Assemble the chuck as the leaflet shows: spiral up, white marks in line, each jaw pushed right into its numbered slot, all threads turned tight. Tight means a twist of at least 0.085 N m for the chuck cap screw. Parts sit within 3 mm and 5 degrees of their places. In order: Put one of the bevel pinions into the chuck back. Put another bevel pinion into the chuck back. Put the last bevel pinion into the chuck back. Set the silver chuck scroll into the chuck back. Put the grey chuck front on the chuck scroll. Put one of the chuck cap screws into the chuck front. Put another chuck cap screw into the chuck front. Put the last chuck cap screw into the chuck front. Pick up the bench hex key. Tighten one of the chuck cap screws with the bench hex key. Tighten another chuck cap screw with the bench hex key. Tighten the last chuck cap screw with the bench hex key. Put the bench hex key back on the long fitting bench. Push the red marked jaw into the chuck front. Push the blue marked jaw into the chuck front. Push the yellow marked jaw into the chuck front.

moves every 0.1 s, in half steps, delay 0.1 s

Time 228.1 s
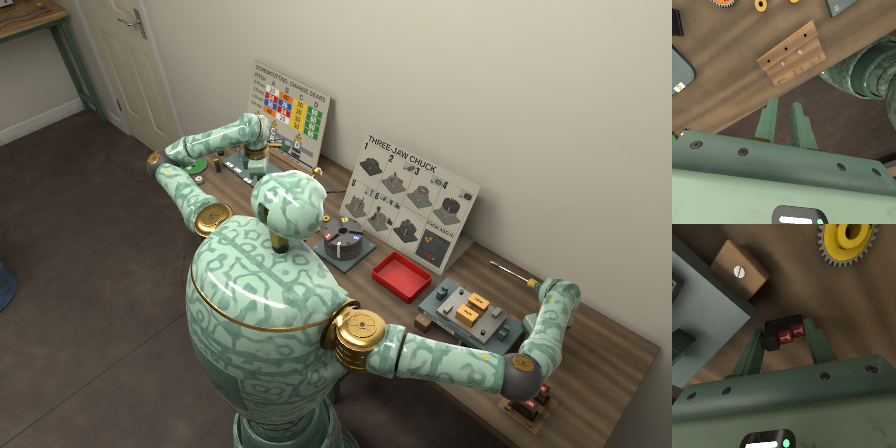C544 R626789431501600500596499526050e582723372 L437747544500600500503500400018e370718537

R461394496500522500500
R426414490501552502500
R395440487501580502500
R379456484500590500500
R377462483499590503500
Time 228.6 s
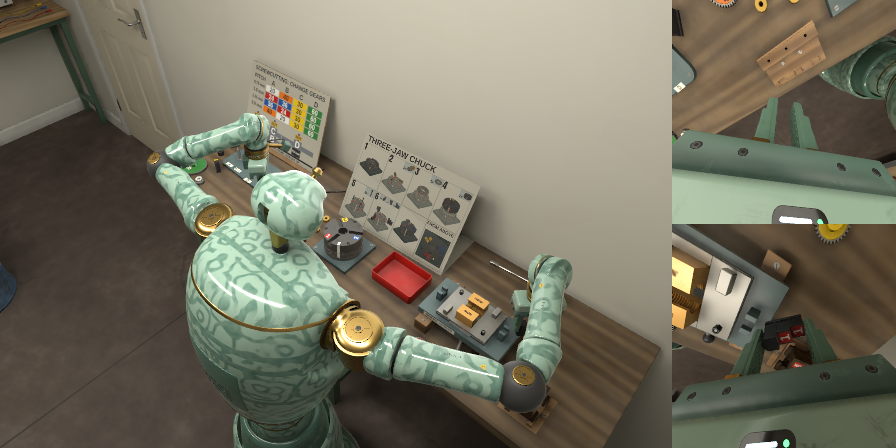C544 R608767429501600501598499481050e578718360 L437747544500600500503500400018e370718537

R377464483500590504500
R384470484499584503500
R414494488499562503500
R449518494501536502500
R478516498501516502500
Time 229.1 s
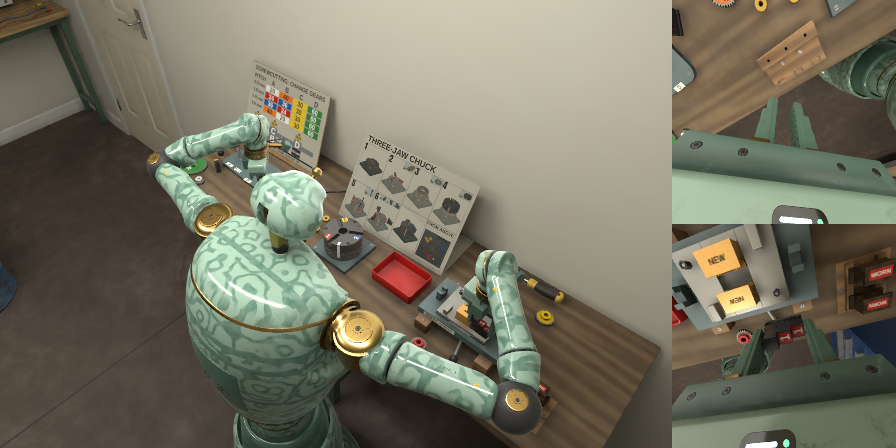C544 R581761426501600500565499424050e575719354 L437747544500600500503500400018e370718537

hold
R497498499
hold
hold
B499506500
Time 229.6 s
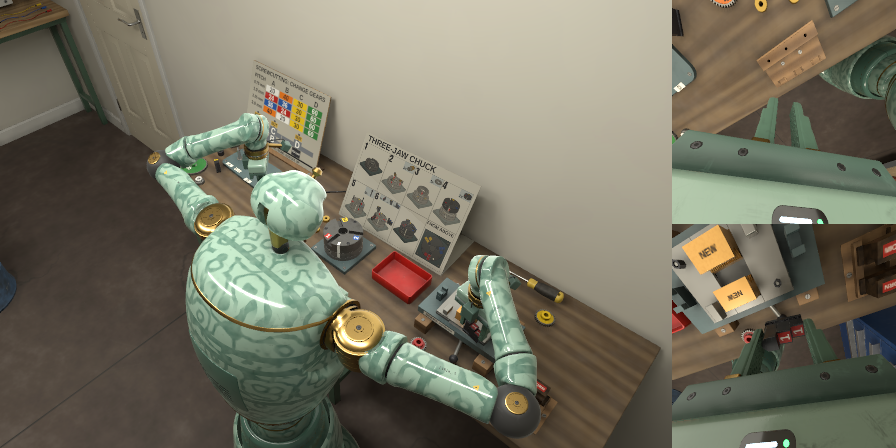C544 R578764426500600500560500420050e575719354 L437747544500600500503500400018e370718537

B497515500
B494525500
B492534500
B491540500
B490544500
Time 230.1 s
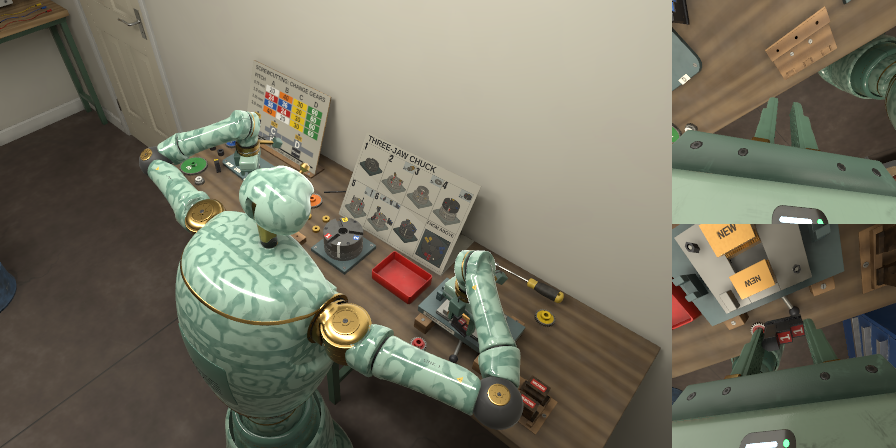C544 R570764431500600500560500420050e566719359 L428747549500600500503500400018e361718542

B489545501
B490543501
B491539500
B492532500
B494524500
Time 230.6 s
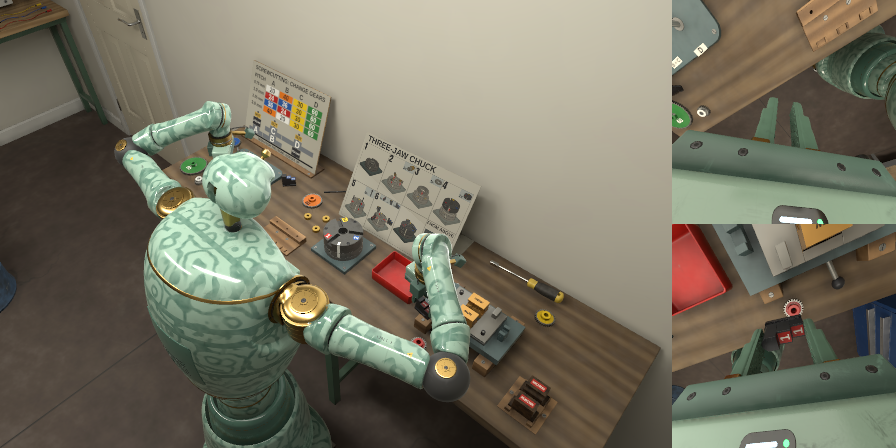C544 R547764445501600500560500420050e542719373 L406747563500600500503500400018e337718556

B497514500
hold
hold
hold
hold
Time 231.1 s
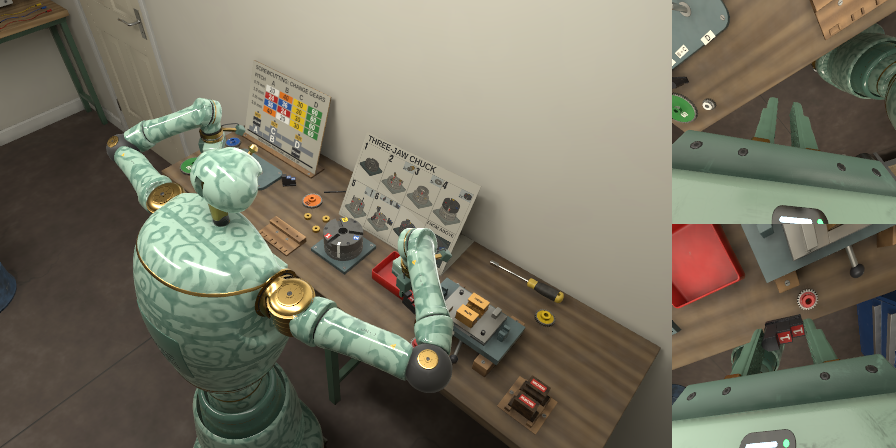C544 R543764447500600500560500420050e539719375 L402747565500600500503500400018e334718558

hold
hold
hold
R478498519500514500500
R452500542500530500500
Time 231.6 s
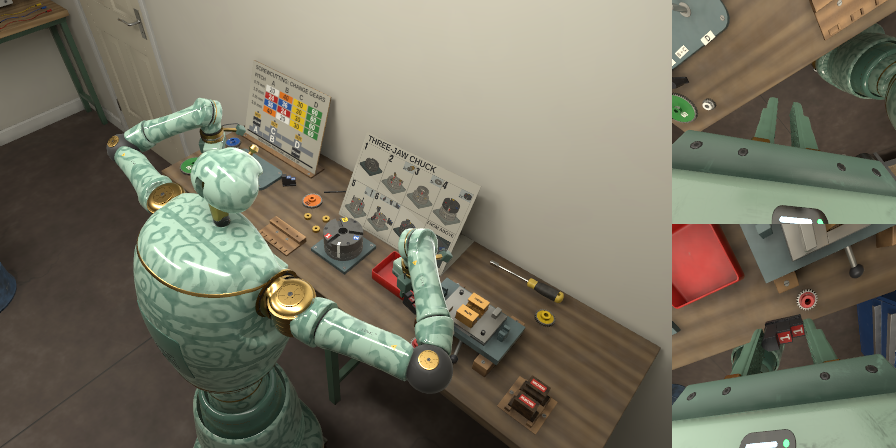C544 R542764448500600500558500419050e540719377 L401747565500600500503500400018e334718558

R433502562500542500500
R422502575501550502500
R415502581501554502500
R415502581501556502500
R412502580501556502500
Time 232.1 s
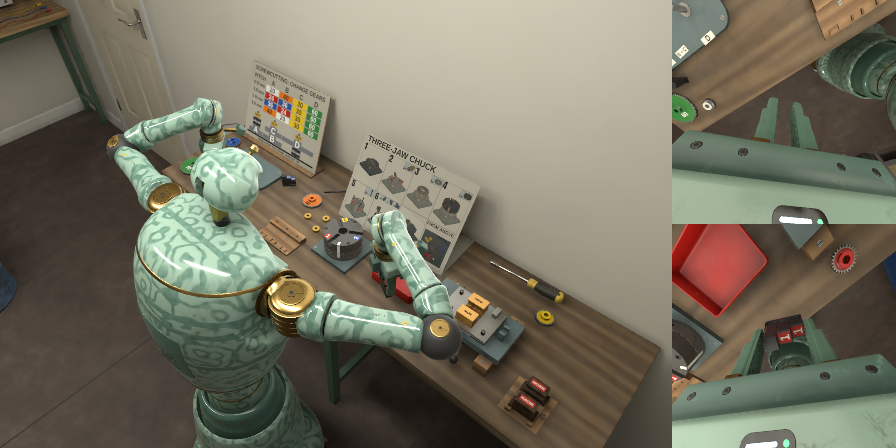C544 R523765467501600500518500402050e549721404 L401747565500600500503500400018e334718558

R415502581501556502500
R415502581501556502500
R413502582501556502500
R414502584502556499500
R416504583502556499500
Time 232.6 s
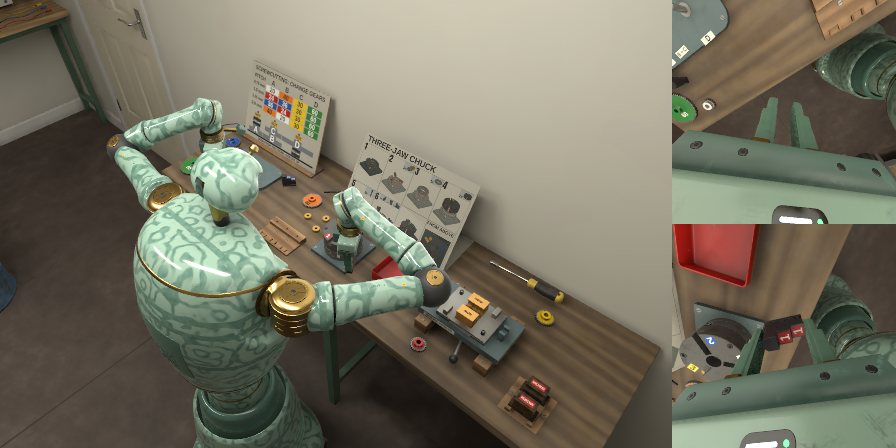C544 R499766490500600500466500406050e545727440 L401747566500600500503500400018e334718558

R416506580501558502500
R422512575501554502500
R447528549503534501500
R476540522
R494528506501502502500
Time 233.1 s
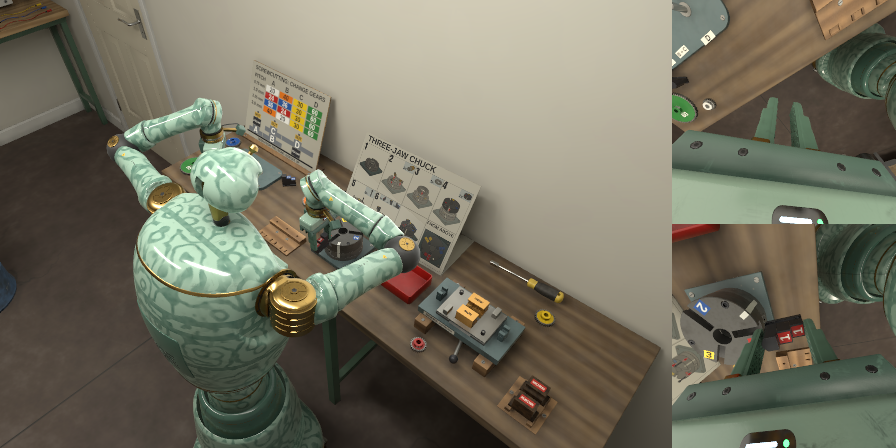C544 R480771508500600500430500428050e533734460 L401748566500600500503500400018e334718558

hold
hold
hold
R507502505
R515506510499502498500
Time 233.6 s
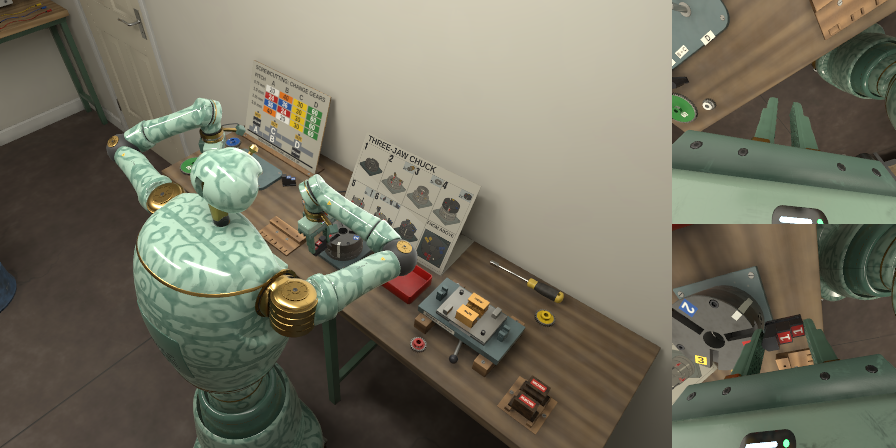C544 R480774508500600500430500428050e533735460 L401747566500600500503500400018e334718558

R511504508
hold
R502496504
R506498506
R506498506
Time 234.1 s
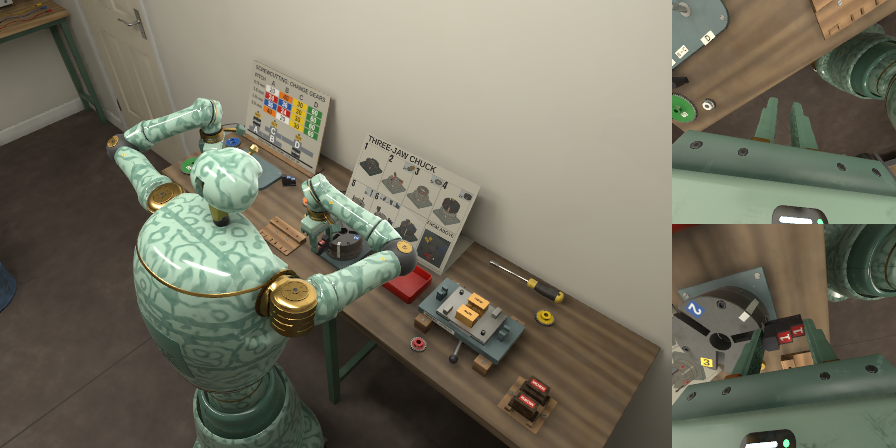C544 R482775510500600500430500429050e533735460 L401747566500600500503500400018e334718558

hold
R502498504
R502500504
R502502504
hold
R504502503
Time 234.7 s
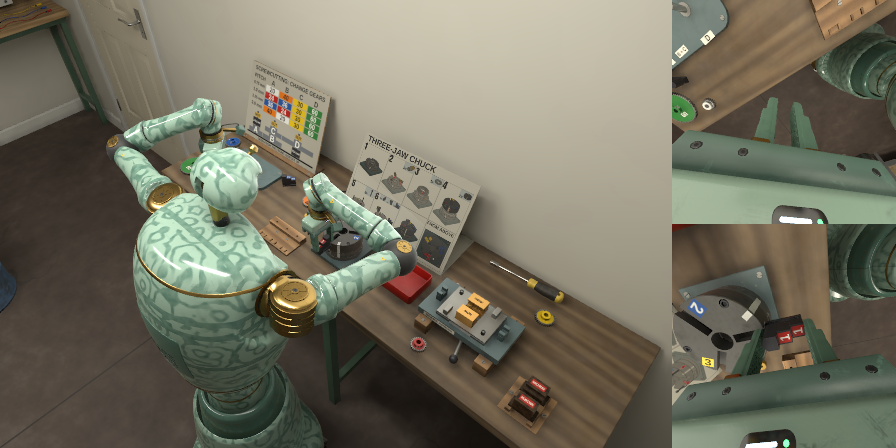C544 R483775511500600499430500429050e533735460 L401747565500600500503500400018e334718558

R502502499
R502504499
hold
hold
R507502505503500496500
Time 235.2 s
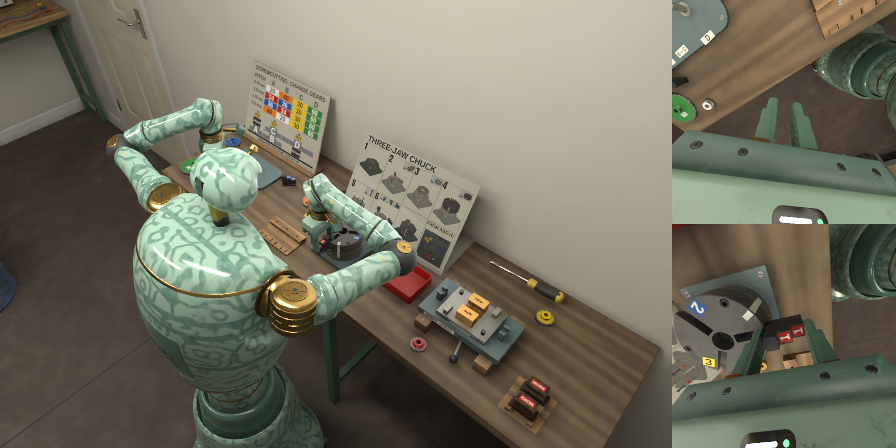C544 R483776511501600500430500429050e533735460 L401747565500600500503500400018e334718558

R513500511506500494500
R517500518506500494500
R521498522
R530498529
R534498534
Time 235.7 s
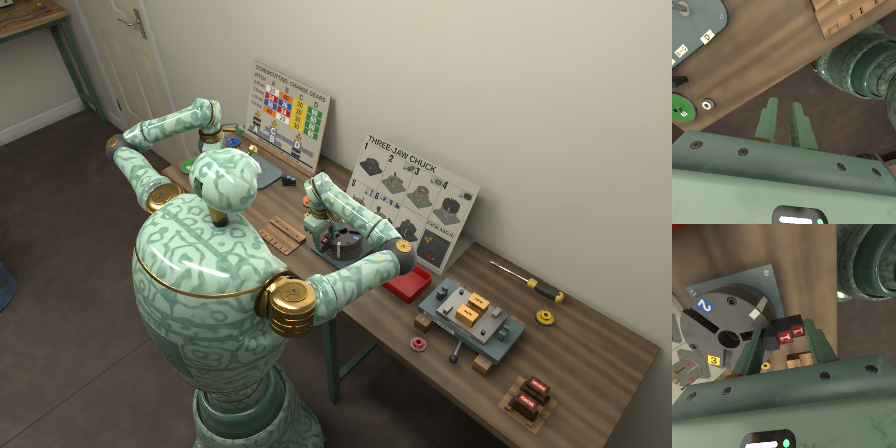C544 R486776514501600500430501429050e533734460 L401747565501600500503500400018e334718558

R533498535
R531498531
R527498528
R525498525
R520498521
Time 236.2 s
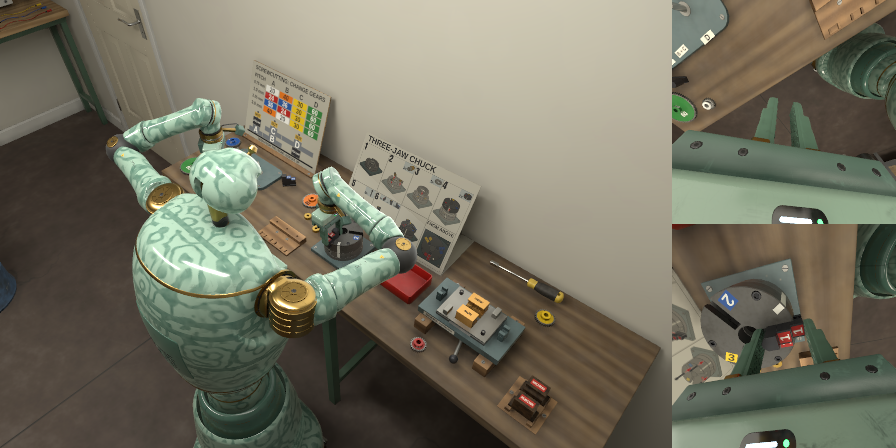C544 R490775518501600500430501429050e533733461 L401747565500600500503500400018e334718558

hold
hold
hold
R507498508504500498500 L524516523500522500540
R500498500500500500510 L550530545500544500540
R499498498500500500507 L570544564500562500540
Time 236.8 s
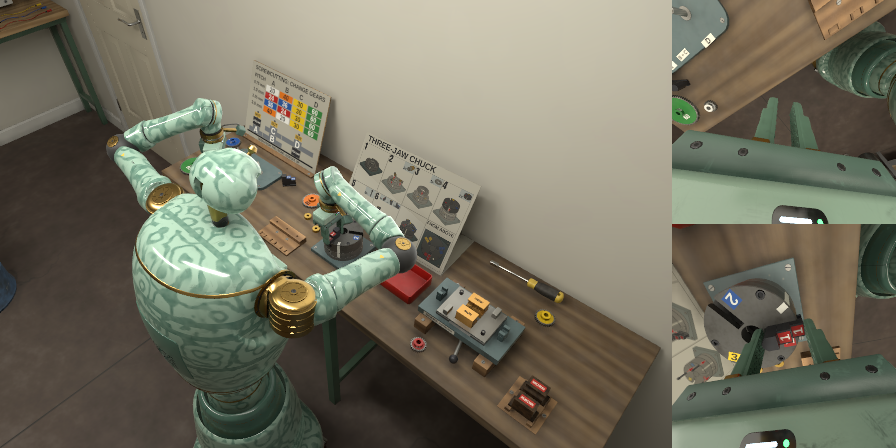C544 R491775518501600500430501428050e533733461 L403748567501600500496500400022e336718559

R499492498 L580550575502576499513
R499468498 L585552579502580499500
R502442492 L586554581502582499500
R520440462 L588556582503582496500
R539450430 L587554580503582496500
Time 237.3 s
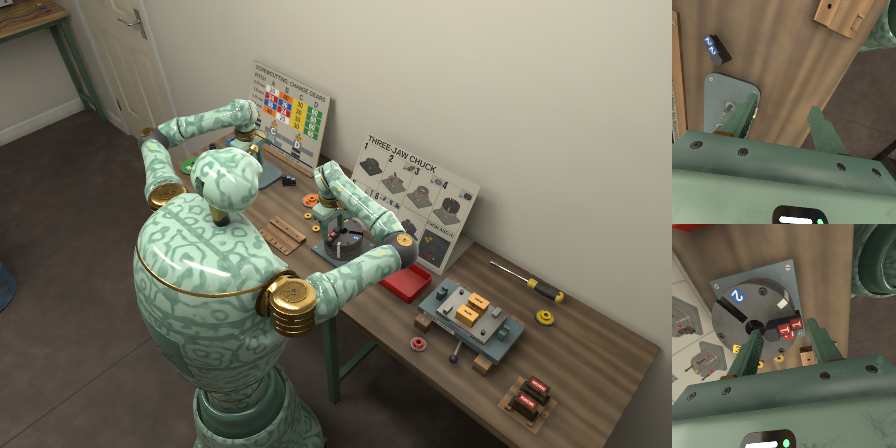C544 R491769518501600500430501428057e534728461 L424762587499600499434499425066e356722571

R554464407 L586552578504582498500
R559476395 L583552576504576498500
R559480392 L561550558504558498500
R558482390 L536544533504536498500
R558480390 L515524515504516498500
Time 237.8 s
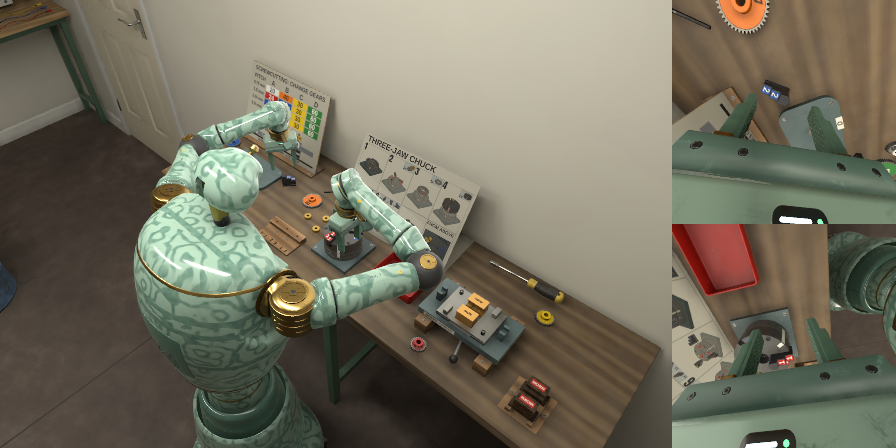C544 R506759491501600501430501428057e548723430 L446778608500600499401499488066e384735575

R558480390 L505506504
R559482392
R559482392
R558482393
R558480393
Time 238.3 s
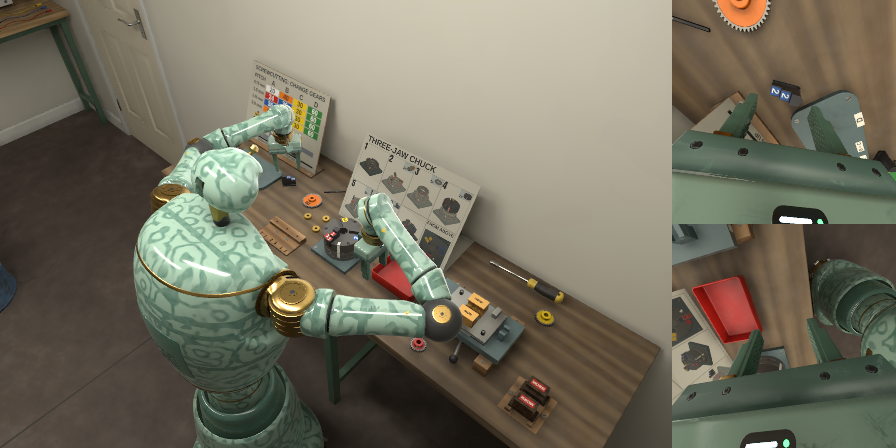C544 R522753462500600501430501428057e546719392 L447780609500600500400500492066e384735575

R559480395
R558482397
R546486418
R532490441497502499500
R518494470
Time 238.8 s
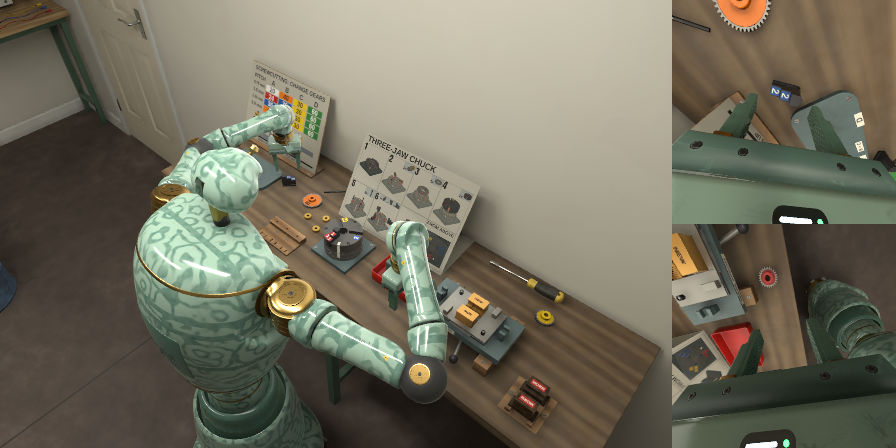C544 R536749438500600502430501428057e535718368 L447780609500600500400500492066e384735575

R506498490
hold
hold
L497518499500504500500
L496538500
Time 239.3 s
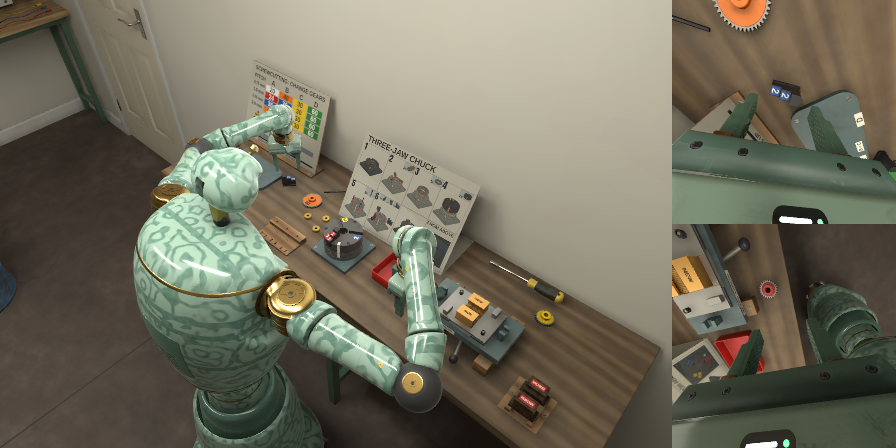C544 R538748434500600501430501429057e533719365 L447780609500600500400500492066e384735575

L497546499500502500500
L497546499500502500500
L499542498
L500536500
L500522500
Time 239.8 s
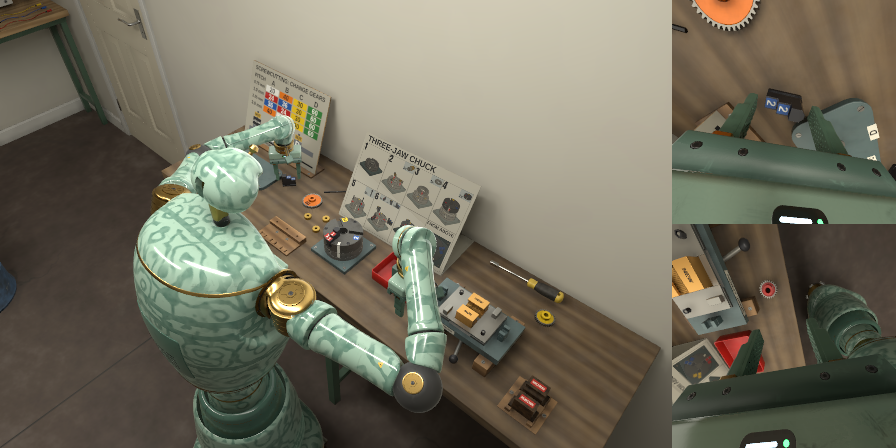C544 R538748434500600500430500429057e533719366 L446792609500600500400500494066e384741574

hold
hold
L499498498502500499460
L499500498500500500460
L500500500500500500460e499492503
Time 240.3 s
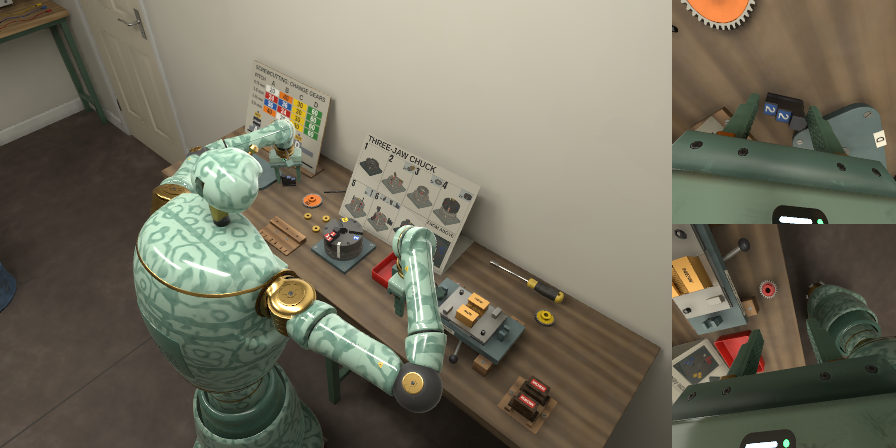C544 R538748434500600500430500429057e533719366 L446795609500600500400500494049e384743573

L500500500500500500490
L499500498500500500490
L499500498500500500490
hold
hold
hold
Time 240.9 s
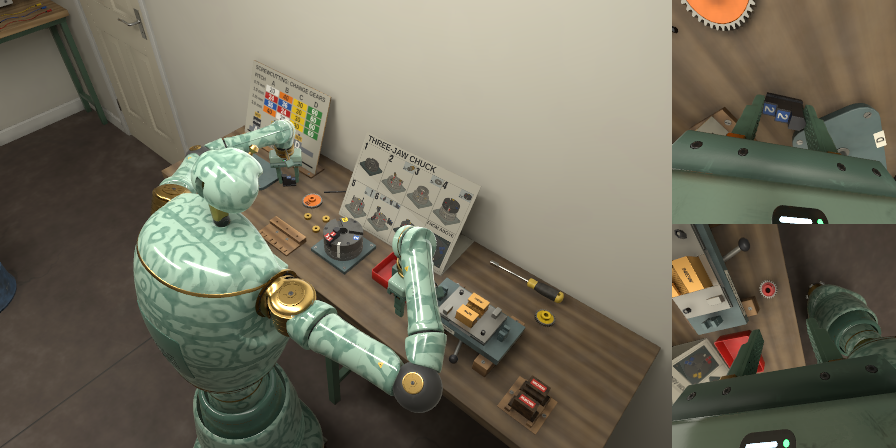C544 R538748434500600500430500429057e533719366 L446795609500600500400500494050e383742574

hold
L498468501
L498430501
L499396498
L502382492
L523390471500502500500
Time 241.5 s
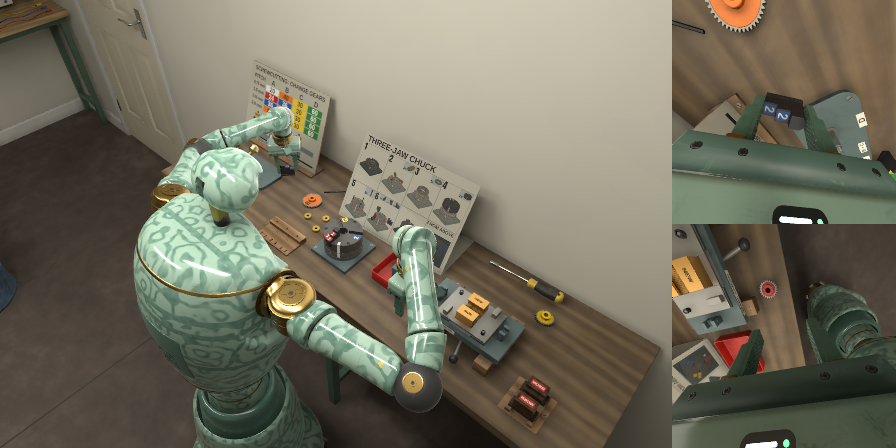C544 R538748434500600500430500429057e533719366 L447776608500600500400500494050e383732575

L545412445500506500500
L566448420501508502500
L576476406498508501500
L580490401498510501500
L580494401500510500500
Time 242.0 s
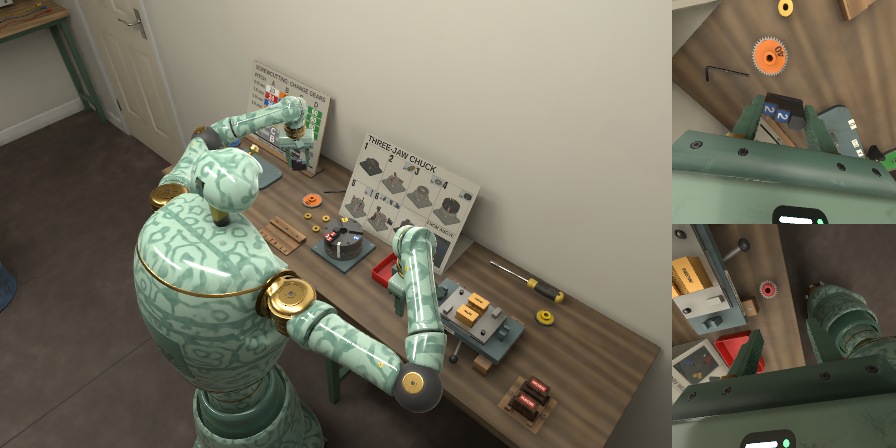C544 R538748434500600500430500429057e533719366 L464763588500600500400500501050e395725575

L580494401500510500500
L581492403499508498500
L581492403499508498500
L579494402500510500500
L579492402500510500500
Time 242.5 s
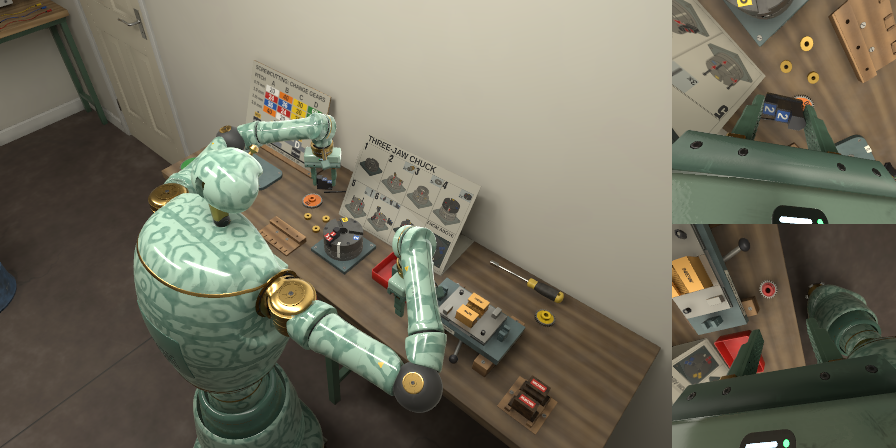C544 R538748434500600500430500429057e533719366 L485762564500600500400500509050e412722571

L581494403499508498500
L581492403499508498500
L579492404501510497500e587498434
L579494404501510497500
L578500405499508498500
